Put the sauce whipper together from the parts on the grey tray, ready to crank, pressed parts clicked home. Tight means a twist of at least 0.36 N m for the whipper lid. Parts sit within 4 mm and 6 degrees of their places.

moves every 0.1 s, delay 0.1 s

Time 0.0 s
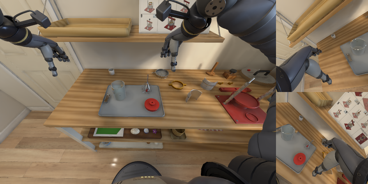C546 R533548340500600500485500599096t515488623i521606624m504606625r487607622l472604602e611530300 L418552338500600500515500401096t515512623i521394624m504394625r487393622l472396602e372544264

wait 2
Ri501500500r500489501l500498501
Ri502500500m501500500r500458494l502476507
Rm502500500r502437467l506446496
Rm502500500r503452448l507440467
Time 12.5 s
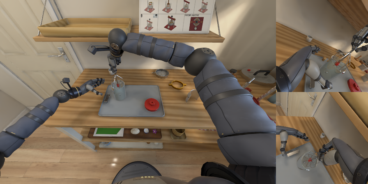C546 R466578368500600500452500588000t516539624i524551625m506553625r490541562l479539556e555541324 L442607363593534514515500401096t515522617i521385618m504383620r487383615l471387596e378591255

R500516499
R500522500
R500525500
R500525500
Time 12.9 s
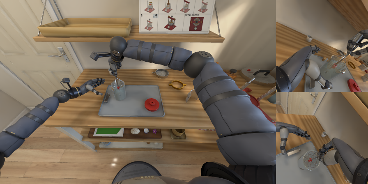C546 R466586368500600500452500588000t516539624i524551625m506553625r490541562l479539556e556544324 L442607363593534514515500401096t515522617i521385618m504383620r487383615l471387596e378592255

R501524500
R501520500
R500518500
R500516500
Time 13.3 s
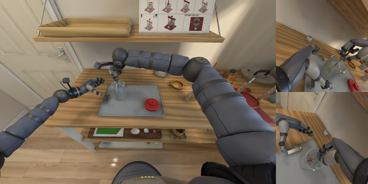C546 R466596368500600500452500588000t516539624i524551625m506553625r490541562l479539556e557549324 L442607363593534514515500401096t515522617i521385618m504383620r487383615l471387596e378591255

R500514499
R500511500
R500508500
R500505499
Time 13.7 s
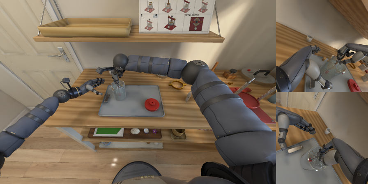C546 R466602368500600500452500588000t516539624i524551625m506553625r490541562l479539556e557552325 L442607363593534514515500401096t515522617i521385618m504383620r487383615l471387596e378591255

hold
hold
hold
R500501501500499500500t499502499i499499500m500501500
R500501501500498500500t499496500i500506501m500506501r499500502l500500501
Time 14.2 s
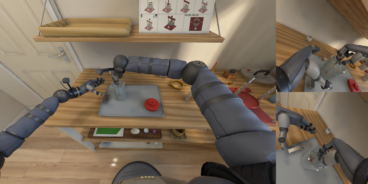C546 R466602368500600500452500588000t516539624i524551626m506553624r490541562l479539556e557553325 L442607363593534514515500401096t515522617i521385618m504383620r487383615l471387596e378592255

R501501500500498500500t499490500i500513500m500512501r500499503l500500502
R500500500500498500500t500489500i501517500m500513500r500499503
R500499500500498500500t500492500i500511499m500508500r500500502l500500502
R500497500r500500502
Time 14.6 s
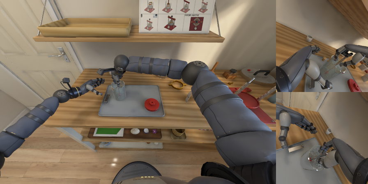C546 R466603368500600500449500586022t515529624i524565626m506566625r490540565l479539558e557553324 L442607363593534514515500401096t515522617i521385618m504383620r487383615l471387596e378592255

R500484500500499500500
R501471499
R509469496
R518475493t500495500i500504500m500505500
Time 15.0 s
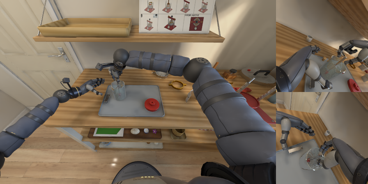C546 R467594367500600500448500586026t515527624i524568625m506567625r490540566l478539559e558550324 L442607363593534514515500401096t515522617i521385618m504383620r487383615l471387596e378591255

R530494489t500488500i500512500m500512500
R540513485m500511500
R544522484
R544523484
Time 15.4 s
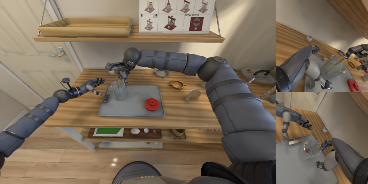C546 R481594362500600500448500586047t515516624i524579625m506578625r490540566l478539559e571548323 L442607363593534514515500401096t515522617i521385618m504383620r487383615l471387596e378592255

R543522483
R543522483
R543522484
R543522484
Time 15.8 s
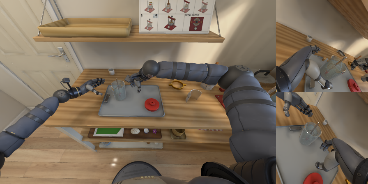C546 R501604355500600500448500586050t515515624i524579625m506579625r490540566l478539559e591553317 L442607363593534514515500401096t515522617i521385618m504383620r487383615l471387596e378592255

R541521485
R538520486
R532519487
R526517490
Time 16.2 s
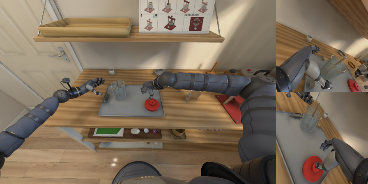C546 R518613348500600500448500586050t515515624i524579625m506579625r490540566l478539559e607558307 L442606363593534514515500401096t515522617i521385618m504383620r487383615l471387596e378592255

R519517493
R513516495
R507510498
R502503500500501500500
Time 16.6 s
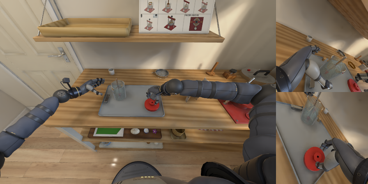C546 R526621345500600500448500586050t515515624i524579625m506579625r490540566l478539559e615561299 L442607363593534514515500401096t515522617i521385618m504383620r487383615l471387596e378592255

hold
hold
R499500500500507500500
R500501500500514500500
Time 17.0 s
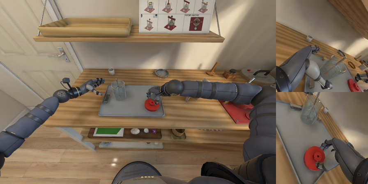C546 R526621345500600500450500587050t515515624i524579625m506579625r490540566l478539559e615561299 L442607363593534514515500401096t515522617i521385618m504383620r487383615l471387596e378592255

R500502500500516500500
R500503500500515500500
R500509500500510500500
R500513500
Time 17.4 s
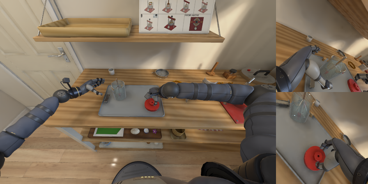C546 R526622345500600500471500596050t515515624i524579625m506579625r490540566l478539559e612563302 L442607363593534514515500401096t515522617i521385618m504383620r487383615l471387596e378591255

R500513500
R500511500
hold
hold
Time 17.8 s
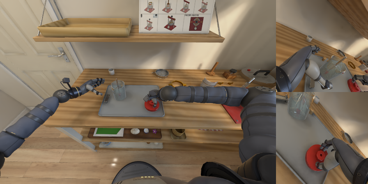C546 R526628345500600500472500596050t515515624i524579625m506579625r490540566l478539559e611566302 L442607363593534514515500401096t515522617i521385618m504383620r487383615l471387596e378591255

R500500500
hold
Rt500505500i500496500m500496500
Rt500506500i500495500m500495500
Ri500495500m500495500
Rt500504500i500496500m500495500
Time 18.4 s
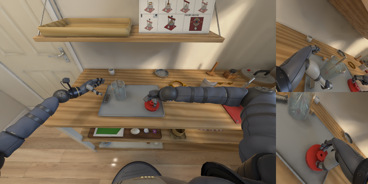C546 R526628345500600500472500596043t515518624i524576625m506576625r490540566l478539559e611566302 L442607363593534514515500401096t515522617i521385618m504383620r487383615l471387596e378591255

Rt500503500i500496500m500495500
Rt500503500i500496500m500495500
Rt500499500i500496500m499500500
Ri500496500m500501500
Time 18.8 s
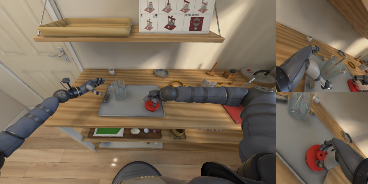C546 R526628345500600500472500596035t515521624i524571625m506571626r490540566l478539559e611566302 L442607363593534514515500401096t515522617i521385618m504383620r487383615l471387596e378592255

Rt500506499i499499500m500496499r500500499
Rt501521496i499494499m500490497r500500497l501500498
Rt503532490i498488496m499485494
Rt503533488i498485495m499484493r500500497l501500497
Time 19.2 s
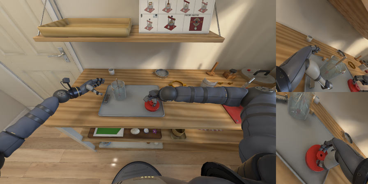C546 R526628345500600500472500596032t515523624i524570625m506570625r490540564l479539558e611566302 L442607363593534514515500401096t515522617i521385618m504383620r487383615l471387596e378592255

R500498500t503533488i498483495m500482493r500500497 L502501500
R499489500r500500497l500500498 L510506501
R496479501500499500500r500500497l500500498 L520512503
R486473505500497500500r500500497l500501498 L527515504e509505511
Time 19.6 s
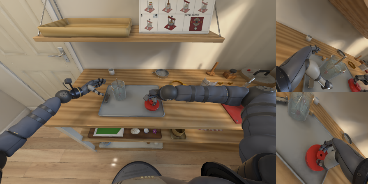C546 R526624345500600500472500596031t515524624i524569625m507570625r490540561l479539555e611565302 L445608363593534514515500401096t515522617i521385618m504383620r487383615l471387596e379592256

R476470509500494500500 L529514505e509504513
R469468511500492500500r500501498l500501498 L528511505e509503513
R467467512500492500500 L526508504t500497502i500504502m500505502r500503502l501504503e508502512
R466466512500493500500 L523506503t500496503i500505503m500506503r500504503l501505504e507500511
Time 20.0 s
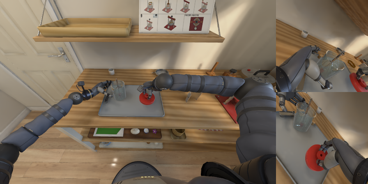C546 R513609350500600500462500592031t515524624i524569625m507570625r491541558l479541553e602558310 L459615365593534514515500401096t515521618i521385619m504385620r487384616l472388597e384595262

R466466512500493500500r499501498l500501498 L520505502m500505503r500504503l500504503e506500510
R466466512500492500500 L514503502i500503502m500504502r500505503l500506504e504499508
R467467512500492500500 L511502502t500494503i500504503m500504503r500505503l500507505e503499506
R467467512501492500500r500502499 L506501501i500504503m500504503r500505502e502499504
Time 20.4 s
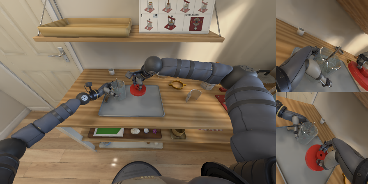C546 R499596355500600500452500588031t515524624i524569625m507570625r490542556l478542551e592553316 L465616366593534514515500401096t515518620i521390622m504391623r488389620l472395602e386594265

R467467512501492500500 Lt500495502i500506502m500505501r500505501l500504502e500499501
R466467511500492501500 Lt500495502i500502501m500506500r500505501l500501500
R466469511500492501500 Lr500506501l500499500
R467476512501492500500 Lt500501499m500506500r500506500l500498499
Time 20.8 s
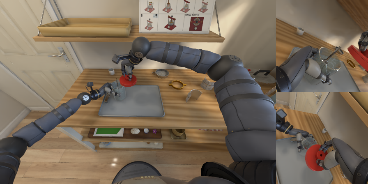C546 R483580361500600500440500580031t515524624i524569625m507570625r490543555l478542551e575544322 L467616367593534514515500401096t515512623i521394624m504398625r488397622l472399604e386594266

R468484512501493500500 Lm500506500l500498499
R472497510500494501500 Lt500502499m500505500r500504500
R477509508500495501500 Lt500495502i500504502m500502501r500502500l500504502
R483515506501496500500 Lt500481504i500511503m500505500r500501500l500505503
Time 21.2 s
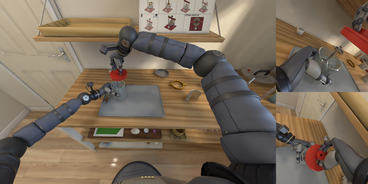C546 R471577365500600500433500575031t515524624i524569625m507570625r490543555l478542551e565543323 L467616367593534514515500401096t515513622i521394624m504402625r488402622l472397603e386594266

R490514504501497500500 Lt501467504i500517504m500508500
R496509502 Lt501466502i500516503m500510500r500505501
Lt501465502i499521502m500517499r500508501l500503501
R500500500 Lm500518499l500505502
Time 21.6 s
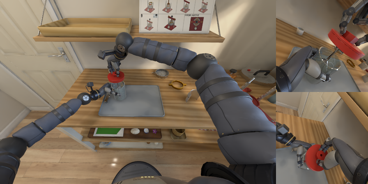C546 R467582367500600500431500572031t515524624i524569625m507570625r490543555l478542551e560546324 L467616366593534514515500401090t515505624i521400626m504402625r488402622l472402606e386594266

Lt501465502i500518502
Li500515502m500516499
R501500499
hold
R501505499
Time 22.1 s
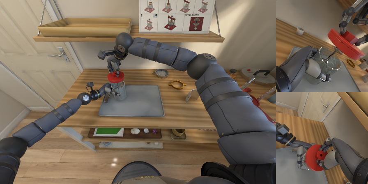C546 R467582367500600500431500572031t515524624i524569625m507570625r490543555l478542551e560546324 L467616367593534514515500401089t515506624i521403626m504403625r487404622l472407608e386594266

R501512499
R501517500
R500520501 Lt499464502
R500519500
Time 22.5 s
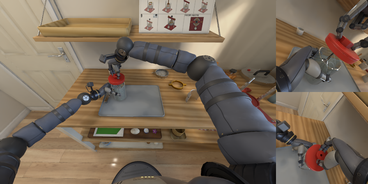C546 R467587366500600500431500572031t515524624i524569625m507570625r490543555l478542551e561548324 L467616367593534514515500401089t516506624i521403626m504403625r487404622l472407608e386594266

R500518500
R500515500
R500513500
R500511500
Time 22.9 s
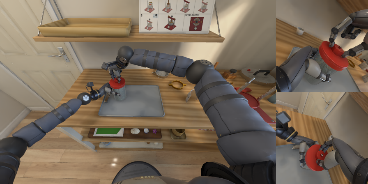C546 R467595366500600500431500572031t515524624i524569625m507570625r490543555l478542551e561552324 L467616367593534514515500401089t515506624i521403626m504403625r487404622l472407608e386594266

R500508500
hold
R500501500
hold
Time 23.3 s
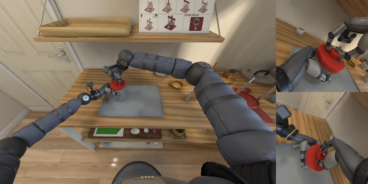C546 R467598366500600500431500572031t515524624i524569625m507570625r490543555l478542551e561554325 L466616367593534514515500401089t515506624i520403626m504403625r487404622l472407608e386594266

hold
R501501500500511500500
R501501500500524500500 Lt499465502i500515502
R501501500500534500500
R500501499500541500500
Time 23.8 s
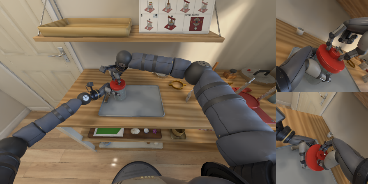C546 R467598366500600500444500583030t514524624i524569625m507570625r490543555l478542551e559553325 L466616367593534514515500401089t515506624i520403626m504403625r487404622l472407608e386594266

R500502499500545500500 L500500500500500500500
R500501500500545500500
R501501500500545499500t507532488
R501501499500545499500
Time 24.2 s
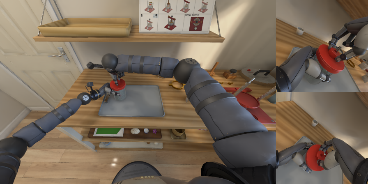C546 R467598366499600500506500600030t513524624i524569625m507570625r490543555l478542551e546550324 L466616367593534514515500401089t514506624i520403626m504403625r487404622l472407608e386594266

R500501499500545500500
R500501499499542500500t504525492i498488497m499486496
R500501499499525500500t501509498i499496499m499495499
R500500499500508500500t500499500i500501500m500501500
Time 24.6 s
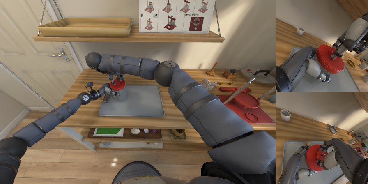C546 R467598366500600500567500574031t514524624i524569625m507570625r490543555l478542551e526550319 L466616366593534514515500401089t514506624i520403626m504403625r487404622l472407608e386594266

R501499499t500498500i500502500m500502500
R501498499500499500500t500497500i500503500m501503500
R500498500500493500500t500496500i500503500m500504500
R500499500500485500500t500491500i499509500m500508500r500498504l500499504
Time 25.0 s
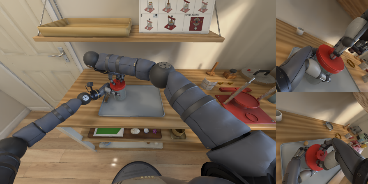C546 R467598366500600500572500569036t514522624i525573625m507573626r490543555l478542551e524550318 L466616367593534514515500401089t514506624i520403626m504403625r487404622l472407608e386594266

R500500500500471500500t500493500i499507500m500506500l500499503
R501500501500459500500t501496500i499504500m500503500r500498507l501498505e542500513
R501499500500454500500r500500504l500500503
R500499500500453501500r500500504l500500503
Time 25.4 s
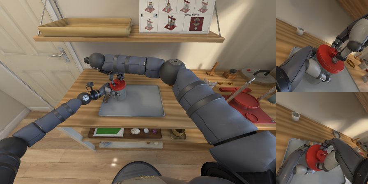C546 R467598366500600500538500593051t514514624i524580625m507580626r490541560l478540554e536550322 L467616367593534514515500401089t514506624i520403626m504403625r487404622l472407608e386594266

R500500500500453501500l500500502
R500500500500453500500t500505500i500496500m499495499r500499503l501499503
R500500500500453500500i500495500
R500500500499456501500t500505500i500495500m500495500
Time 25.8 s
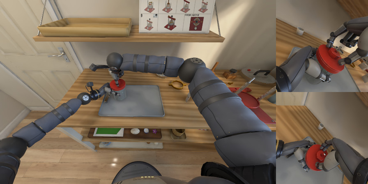C546 R467598366501600500467500594049t515515624i524579625m507579625r490541565l478540558e554550324 L466616367593534514515500401089t514506624i520403626m504403625r487404622l472407608e386594266

R500500500500473501500t500504500i500495500m500496500
R500501501500491501500t500504500i500495500m500496500 Lt500466502i500514502m501516500r501507501
Ri500495500m500495500
Rt500504500i500495500
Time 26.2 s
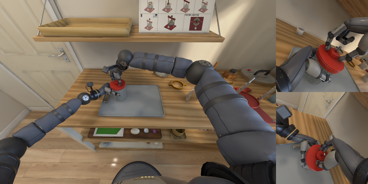C546 R467598366500600500431500572037t515521624i524572625m506573625r490540566l479539559e561552324 L466616366593534514515500401089t514506624i520403626m504403625r487404622l472407608e386594266

Rt500499500i500495500m500501500
Rt500506499i500497499m500497499
R501500499500502500500t501519496i499492498m500491497r500500498l500500498
R501500499500511500500t503530491i498487496m500485495r500500497
